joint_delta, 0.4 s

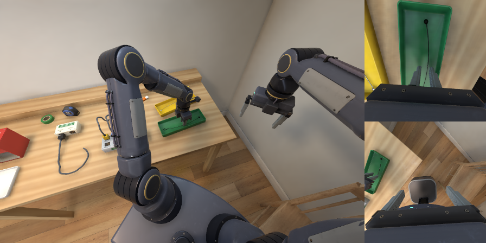R joints -37 25 -12 84 -13 82 29, 445 -79 272, 0 0 -100, 0 -100 0, 110. L joints 7 35 4 104 -32 45 -19, 461 244 32, 0 0 -100, -63 -78 1, 20. Torso joints 454. Camera 39 34 678, 53 27 -81, 46 -89 0

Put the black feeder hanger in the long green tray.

L477407527501539598483528
